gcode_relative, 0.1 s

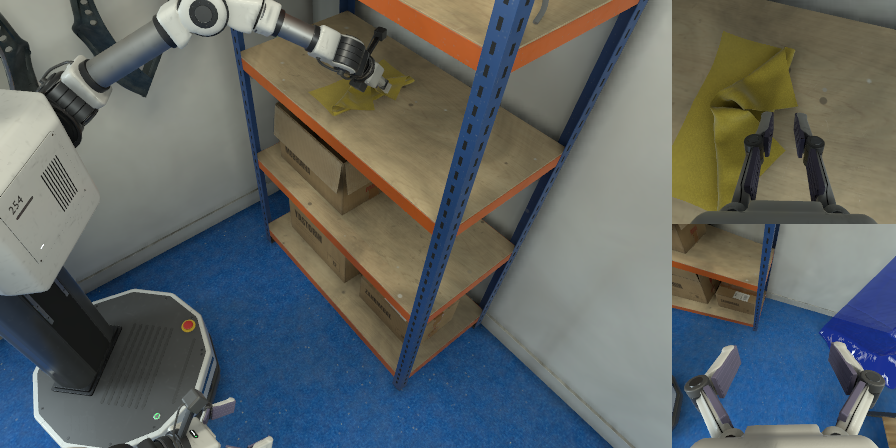R 598 -322 934, 64 57 -52, 76 -57 30, 96. L 753 543 1014, 37 58 -73, 85 -53 0, 24. Camera 761 -547 1763, -7 63 -78, 99 12 1

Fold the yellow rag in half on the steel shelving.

T1 G91 G1 X0.1 Y0.1 Z0.0
T2 G91 G1 X11.6 Y14.0 Z-10.3 A2.0 B0.7 C3.0 S20.7
